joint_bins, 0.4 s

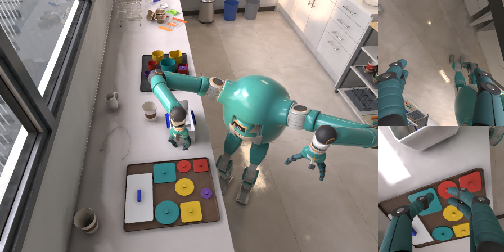R joints 124 87 -81 117 110 -91 -51, 445 -253 965, 0 1 -100, -31 95 1, 26, tips 0 -22 146, 12 21 146, -12 21 146. L joints 127 104 -66 121 -58 108 -38, 362 325 1064, 0 0 -100, 0 -100 0, 126, tips 0 75 145, 12 -74 147, -12 -74 147. Torso joints 383. Base. Camera 1127 167 2025, -58 -31 -75, -47 88 0

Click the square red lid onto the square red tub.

129 75 120 123 117 145 132 53 128 128 128 128 128 128 128 128 128 128 128 128 128 128 128 128 255 128 128 128 128 128 128 128 128 128 128 128 128 128
